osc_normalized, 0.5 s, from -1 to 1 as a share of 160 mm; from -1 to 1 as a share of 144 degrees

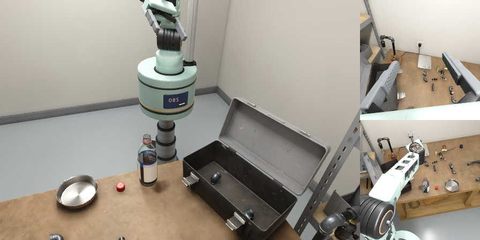R 619 -209 633, 94 2 -35, 15 -93 34, 80. Camera 1287 -446 843, -75 32 -58, 36 93 5

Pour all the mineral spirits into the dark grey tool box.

[-0.116, 0.285, -0.318, -0.154, 0.025, 0.193, -1.00]
